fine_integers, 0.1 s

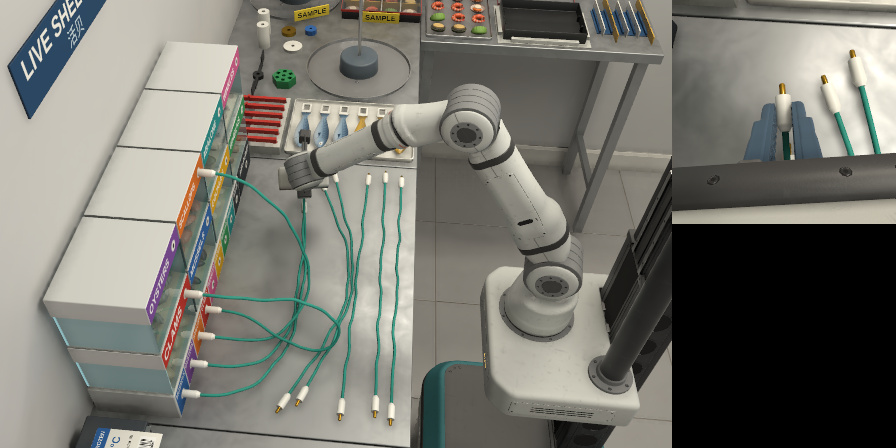R 615 -228 49, 12 -64 -76, -98 -18 0, 13. Base. Camera 423 950 1181, 6 -68 -73, -99 -10 1
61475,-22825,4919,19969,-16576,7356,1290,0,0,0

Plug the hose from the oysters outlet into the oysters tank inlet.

59103,-19758,8696,20720,-15868,7631,42,4,0,0
